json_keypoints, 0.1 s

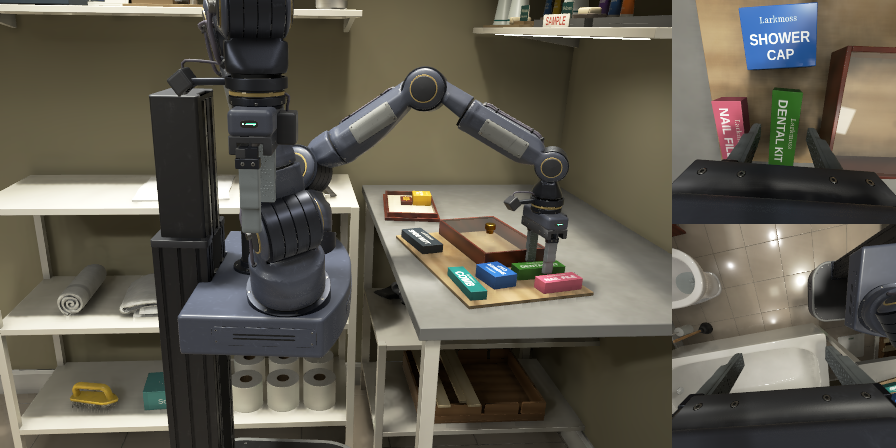R 67 -484 328, 0 0 -100, 0 100 0, 110. L 598 73 41, 0 0 -100, -23 97 0, 61. Base. Camera 177 -1148 531, -3 95 -32, 100 3 1
{"right": {"points": [67.5, -484.4, 448.5, 67.2, -549.2, 328.4, 67.2, -419.2, 328.6]}, "left": {"points": [598.2, 74.0, 161.4, 589.1, 112.9, 41.2, 607.4, 34.0, 41.6]}, "base": [0.0, 0.0, 0.000]}

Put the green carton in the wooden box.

{"right": {"points": [67.2, -484.3, 448.5, 67.1, -549.2, 328.4, 67.1, -419.2, 328.5]}, "left": {"points": [597.6, 73.4, 155.9, 588.6, 112.3, 35.7, 606.9, 33.4, 36.1]}}
